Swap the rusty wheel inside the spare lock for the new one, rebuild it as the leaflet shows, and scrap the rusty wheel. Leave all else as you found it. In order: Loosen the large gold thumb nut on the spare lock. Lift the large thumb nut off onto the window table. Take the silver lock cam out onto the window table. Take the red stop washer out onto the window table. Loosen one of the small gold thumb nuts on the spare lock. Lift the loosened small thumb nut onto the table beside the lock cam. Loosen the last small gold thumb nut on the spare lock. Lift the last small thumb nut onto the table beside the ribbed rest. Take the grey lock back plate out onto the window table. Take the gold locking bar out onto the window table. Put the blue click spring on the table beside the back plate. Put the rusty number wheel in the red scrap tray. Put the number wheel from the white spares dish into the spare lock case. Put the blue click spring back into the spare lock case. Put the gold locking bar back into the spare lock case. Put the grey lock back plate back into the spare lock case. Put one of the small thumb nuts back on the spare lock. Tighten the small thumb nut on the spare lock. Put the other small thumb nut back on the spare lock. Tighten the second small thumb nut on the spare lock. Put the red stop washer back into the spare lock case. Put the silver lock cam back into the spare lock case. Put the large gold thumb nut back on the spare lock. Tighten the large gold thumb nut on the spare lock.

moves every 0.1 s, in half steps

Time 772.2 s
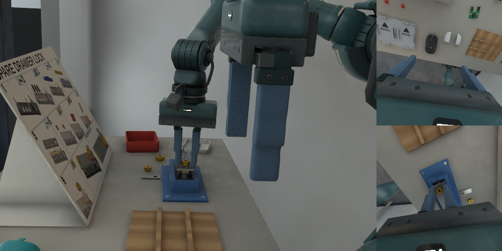C514 R502574462500600500401500510017e534485521 L515528343500600500494500600110e585468316

hold
hold
R500500500500474500500
R500500500500432500500
R500500500500404500500
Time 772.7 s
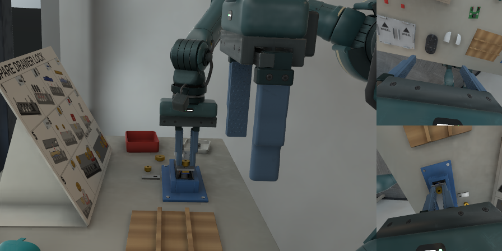C514 R502574462500600500401500486016e534486522 L515528343500600500494500600110e585468316

R500500500500394503500e501508507
R502500499498392501500
R500500500500392500500
R500500500500392500500
R503500500498392501500
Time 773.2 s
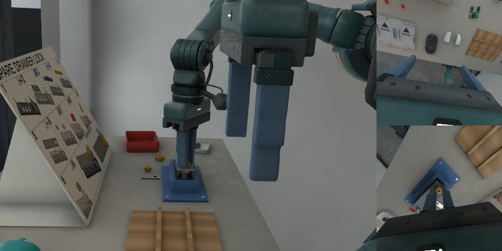C514 R502574462500600500450500413016e534490523 L515528343500600500494500600110e585468316

R503500500498394501500e501506504
R501500502500394500500
R501500502500392500500
R501500502499392498500
R501502502499394498500
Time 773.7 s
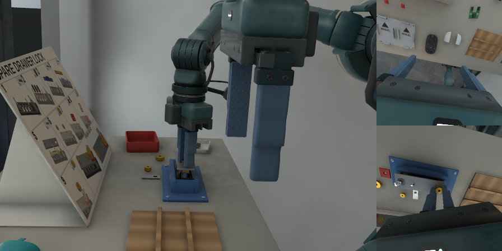C514 R502573462499600500547501412016e534492525 L515528343500600500494500600110e585468316

R501502502500392500500e500506503
R501502502500392500500
R501500502500392500500
R500500503499392498500
R500500503499392498500e501506504
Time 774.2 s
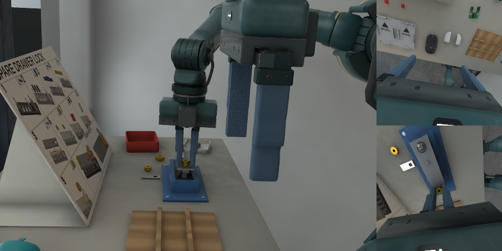C514 R502573462500600500600500505016e534495526 L515528343500600500494500600110e585468316

R500500503500394500500
R500500503501394502500
R500500503498392501500
R500500503500392500500e501506504
R500500503500392500500
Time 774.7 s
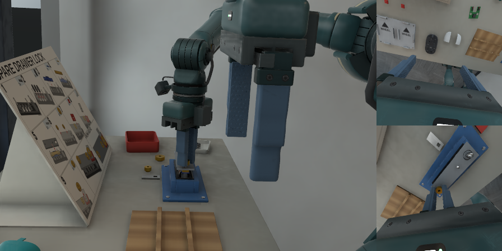C514 R502573462500600500549500587016e534497527 L515528343500600500494500600110e585468316

R500502503501392502500e500502500
R500498500501418502500
R500492500500460500500
R500486500
R500486500
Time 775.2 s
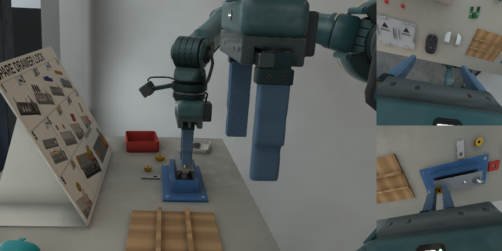C514 R502572462500600500493500600016e534497527 L515528343500600500494500600110e585468316

R500488500
hold
hold
hold
R500498500500516500504
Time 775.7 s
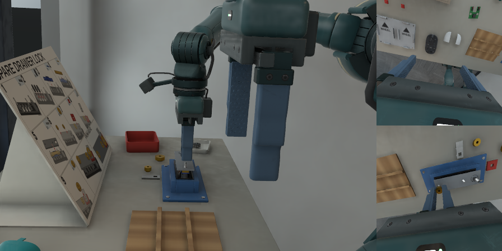C514 R502570462500600500493500600016e534496527 L515528343500600500494500600110e585468316

R499494498500532500500
R496488493500538500500
R493484485500538500500
R488486473502536499500
R485492466502536499500
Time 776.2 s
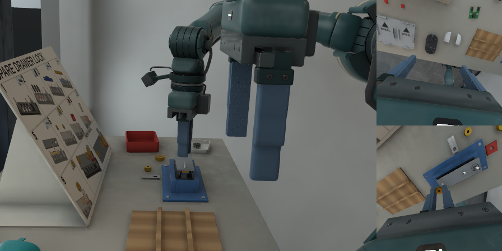C514 R501567459500600500526500597016e533495524 L515528343500600500494500600110e585468316

R484496461500536500500e484490459
R483500460498538501500
R482506463500538500500
R484514464500536500500
R486524470500536500500
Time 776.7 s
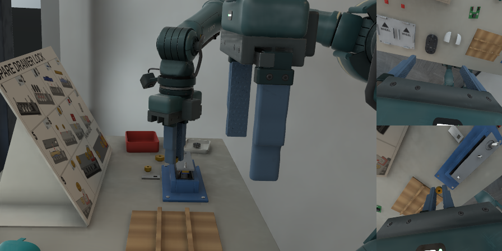C514 R496568449500600500558500581016e529495513 L515528343500600500494500600110e585468316

R491532476500536500500
R493538482500538500500
R494540487500538500500
R495540491500536500500
R498542494500536500500
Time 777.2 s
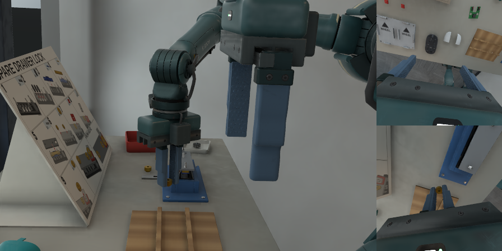C514 R494577444500600500581500559016e526500507 L515528343500600500494500600110e585468316

R499538498500538500500
R500534500500538500500
R500528500501536502500
R500520500501536502500
R500512500500536500500
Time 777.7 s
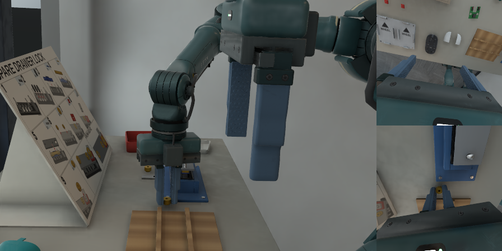C514 R494587444500600501597500524016e526504505 L515528343500600500494500600110e585468316

R500508500500534500500
R502504499500522500500
hold
hold
R500502500499500498530
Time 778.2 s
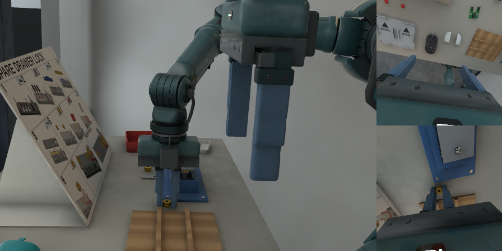C514 R494588444500600500600500507016e525504505 L515528343500600500494500600110e585468316

hold
hold
hold
hold
hold
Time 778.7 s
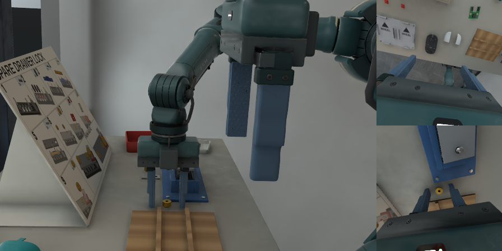C514 R494588444500600500600500507046e525505505 L515528343500600500494500600110e585468316

R500498500
R500492500e500488497
R500482500
R500470500
R501458502
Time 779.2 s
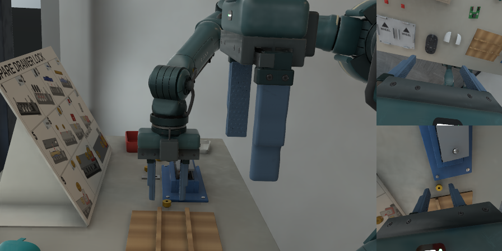C514 R494583444500600500600500507046e526502505 L515528343500600500494500600110e585468316

R501444504
R502434512
R508436532
R514446558
R518468578
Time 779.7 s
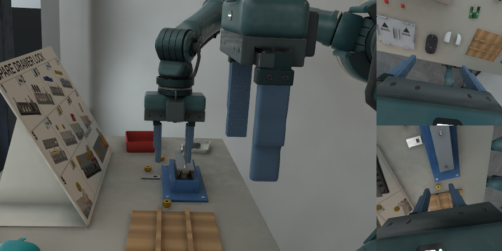C514 R496567453500600499600500507046e529493515 L515528343500600500494500600110e585468316

R520488584
R520500582e533492569
R518504573
R514510558
R510520544
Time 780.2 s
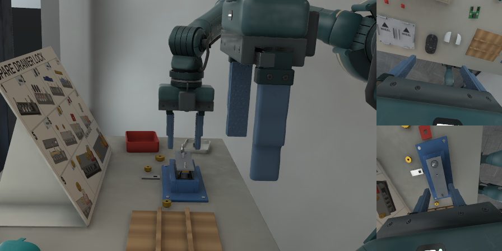C514 R501568472500600499600500507046e538492533 L515528343500600500494500600110e585468316

R505528522
R502532506
R500528500
R500522500501500502500
R500514500
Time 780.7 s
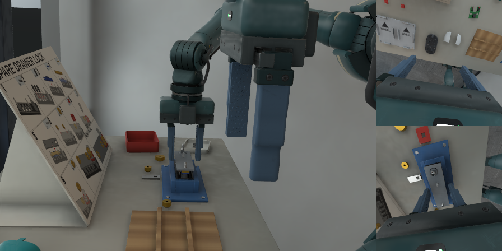C514 R501575474500600500600500507046e538495534 L515528343500600500494500600110e585468316

R500508500
hold
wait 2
R500500500500500500494
hold
hold
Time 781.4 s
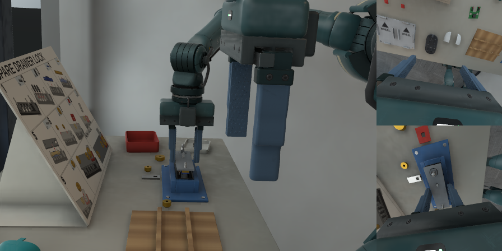C514 R501576474500600500600500507040e538496534 L515528343500600500494500600110e585468316

R500500500500500500494
hold
R500500500500500500494
hold
R500500500500500500494
R500498500
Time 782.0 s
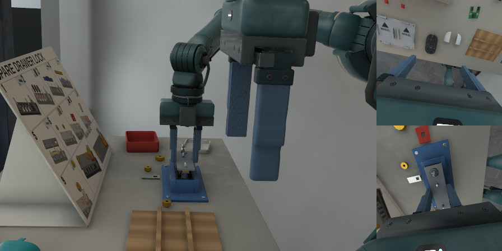C514 R501576474500600500600500507035e538496534 L515528343500600500494500600110e585468316

R500494500
R500488500
R500482500
R500472500
R500464500
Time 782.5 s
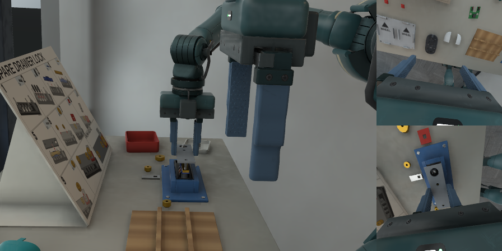C514 R501571474500600500600500507035e539494535 L515528343500600500494500600110e585468316

R491464489
R474476472
R455486454e470494447
R443498440e462500428
R439516436e461516424
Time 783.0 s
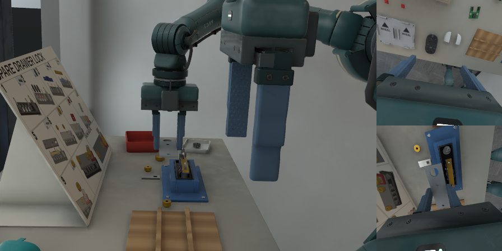C514 R491567463500600500600500507035e534492524 L515528343500600500494500600110e585468316

R442540439e462532422
R453560453e471540436
R473570470e480540454
R487566487
R495554497
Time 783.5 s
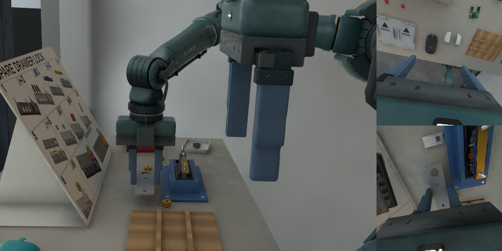C514 R482583454500600500600500507035e527502509 L515528343500600500494500600110e585468316

R499540498
R499526498
R500518500
R500510500
R500504500
hold
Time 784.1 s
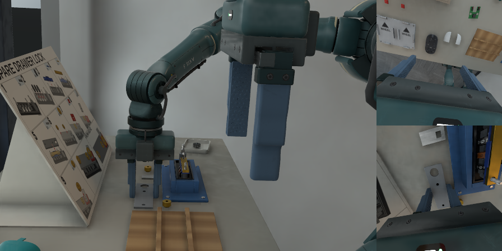C514 R482588454499600500600501507035e526506508 L515528343500600500494500600110e585468316

hold
R501502502499500498510
R501500502499500498506
hold
hold
R499494498
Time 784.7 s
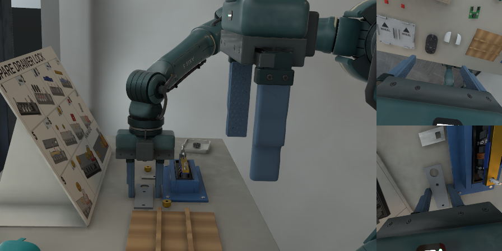C514 R482588454500600500600500507041e526506508 L515528343500600500494500600110e585468316

R500484500
R500470500
R500456500
R501442502
R506434508
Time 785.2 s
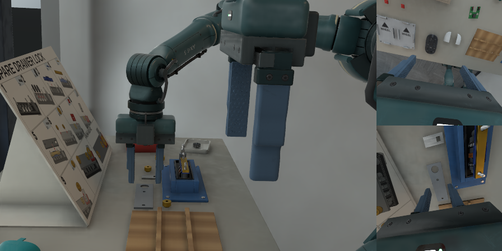C514 R482579454500600500600500507041e527501510 L515528343500600500494500600110e585468316

R520436528
R535444546
R547464560
R553486568
R553502568e539488569
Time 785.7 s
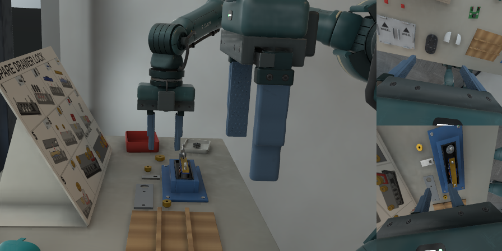C514 R491567465500600500600500507041e534493526 L515528343500600500494500600110e585468316

R549508563
R537520545
R524534529
R511540514
R502534506
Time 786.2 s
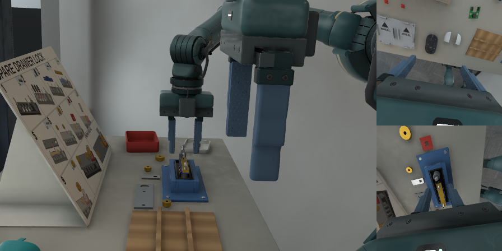C514 R501573478500600500600500507041e541494537 L515528343500600500494500600110e585468316

R500524500
R499516498
hold
R500502500
hold
hold
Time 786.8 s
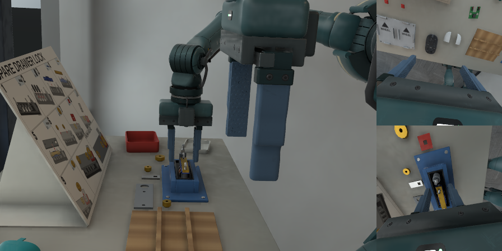C514 R501577478500600500600500507041e540496536 L515528343500600500494500600110e585468316

R500500500500498500494
hold
R500500500500500500494
R500500500500502500494
R500500500500500500494
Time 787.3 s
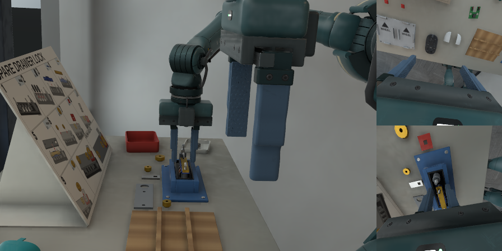C514 R501577478500600500600500507027e540496536 L515528343500600500494500600110e585468316

R500500500500500500494
R500500500500500500494
R500500500500500500494
R500500500500500500494
R500500500500500500494
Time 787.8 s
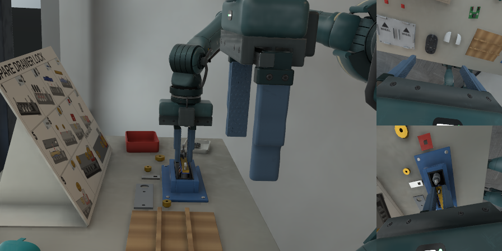C514 R501577478500600500600500507013e540496536 L515528343500600500494500600110e585468316

R500500500500500500495
R500500500500500500495
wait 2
R500498500
R500496500
R500488500
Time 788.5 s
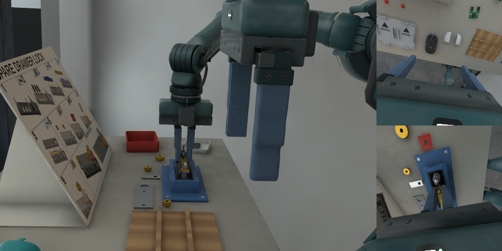C514 R501577478500600500600500507013e540496537 L515528343500600500494500600110e585468316

R500482500
R500476500
R500468500
R493466511
R482470528
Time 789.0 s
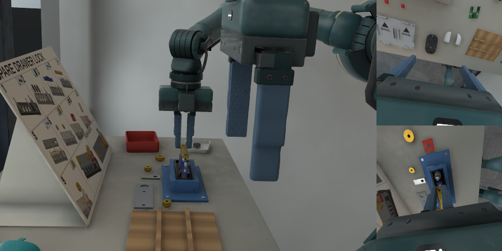C514 R500569480500600500600500507013e541493538 L515528343500600500494500600110e585468316

R467478548
R455490568e515498519
R450510578
R450534578
R460556561
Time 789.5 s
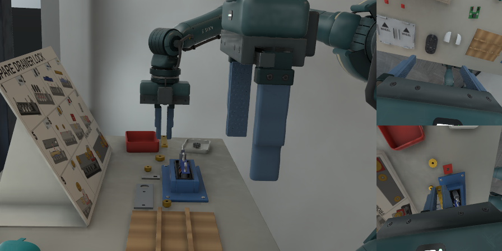C514 R488572498501600500600499507013e545496542 L515528343500600500494500600110e585468316

R475568539
R488566520
R496556508
R500542503
R500528500
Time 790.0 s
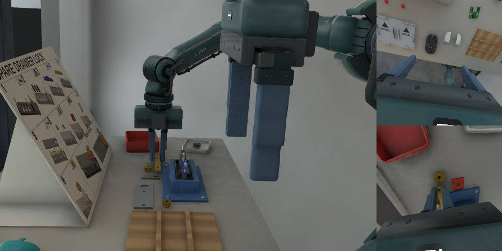C514 R485587503500600500600500507013e543503542 L515528343500600500494500600110e585468316

R499516498
R500510497
hold
R500502500
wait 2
R500502500500500500514
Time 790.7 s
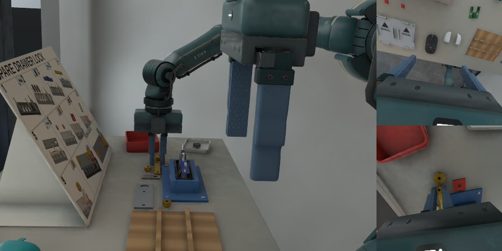C514 R485588502500600500600500507013e542504541 L515528343500600500494500600110e585468316

R500500500
hold
hold
R500492500
R500482500
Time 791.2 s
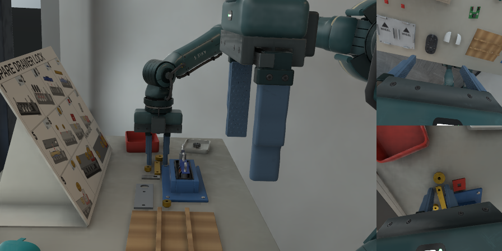C514 R485588502500600500600500507027e542504541 L515528343500600500494500600110e585468316

R500466500
R500452500e505474503
R503432495
R509424482
R523434455
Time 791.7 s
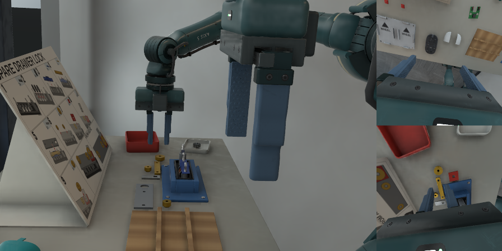C514 R486573501500600500600500507027e545497543 L515528343500600500494500600110e585468316

R535454430
R544476415
R546494411e479482468
R544504415e475482461
R540510423e476494465
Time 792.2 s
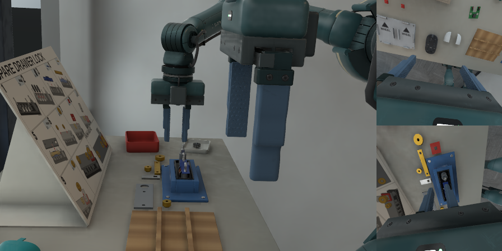C514 R497567479500600500600500507027e541491536 L515528343500600500494500600110e585468316

R528522446e480506472
R517534468
R509534485
R502528496
R500524500
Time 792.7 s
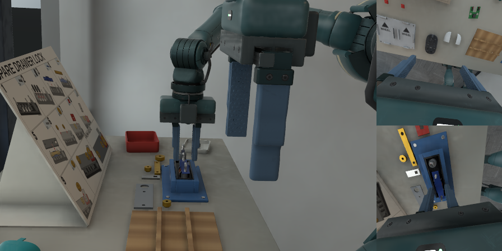C514 R502574470500600500600500507027e537494531 L515528343500600500494500600110e585468316

R500518500
R500512500
R500508500
hold
hold
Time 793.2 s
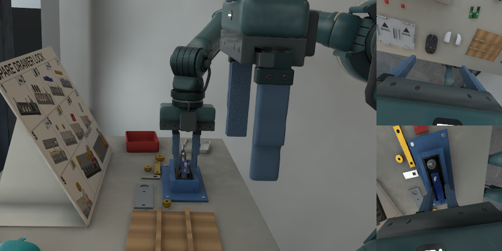C514 R502578470500600500600500507027e536496531 L515528343500600500494500600110e585468316

hold
R498500501500500500497
hold
R500500500
hold
hold
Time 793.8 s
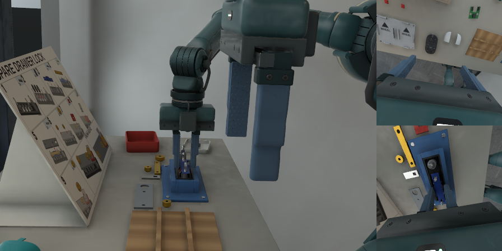C514 R502578470500600500600500507024e536496531 L515528343500600500494500600110e585468316

R500500500500500500497
hold
R500500500500500500497
hold
R500500500500500500497
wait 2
R500498500500500500497
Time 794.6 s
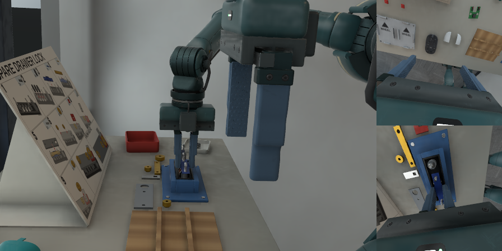C514 R502578470500600500600500507018e536496531 L515528343500600500494500600110e585468316

R500494500
R500488500
R500482500
R500474500
R500466500
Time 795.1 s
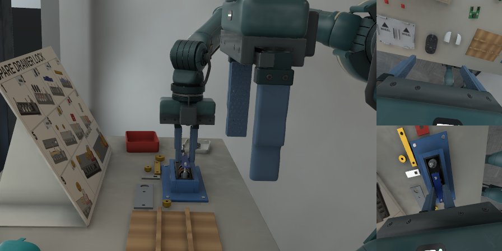C514 R502574470500600500600500507018e537494532 L515528343500600500494500600110e585468316

R487466500
R464470504
R437480505
R415492507e478504464
R407510509
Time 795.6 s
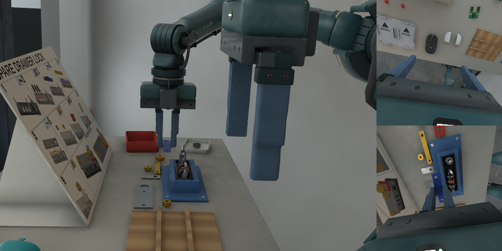C514 R492567471500600500600500507018e535493527 L515528343500600500494500600110e585468316

R408532508
R425556507
R451570504
R473570502
R488558502
